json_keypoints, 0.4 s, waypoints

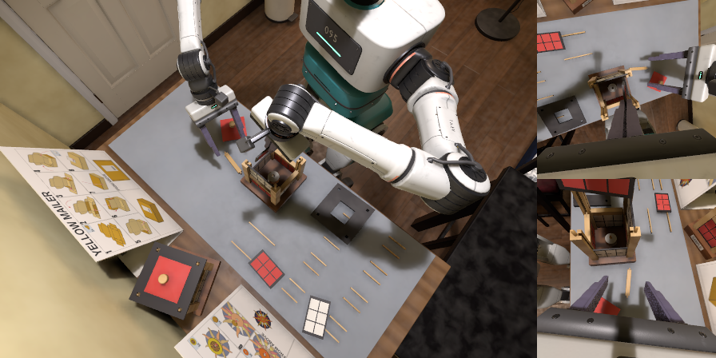R 487 -2 127, 1 39 -92, 100 0 1, 84. L 424 133 258, -3 -26 -97, 13 -96 25, 3. Base. Camera 601 396 894, -18 -29 -94, -83 56 -1
{"right": {"points": [486.0, -49.0, 237.0, 435.5, -2.1, 126.0, 539.0, -2.0, 127.1]}, "left": {"points": [426.9, 163.6, 374.3, 425.2, 122.0, 261.2, 422.2, 143.9, 255.5]}, "base": [0.0, 0.0, 0.000]}

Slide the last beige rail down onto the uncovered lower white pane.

{"right": {"points": [500.8, -13.5, 187.7, 470.7, 10.7, 70.5, 528.3, 13.2, 70.4]}, "left": {"points": [408.7, 192.9, 358.5, 410.4, 182.2, 238.6, 405.8, 201.7, 238.5]}, "base": [0.0, 0.1, 0.000]}
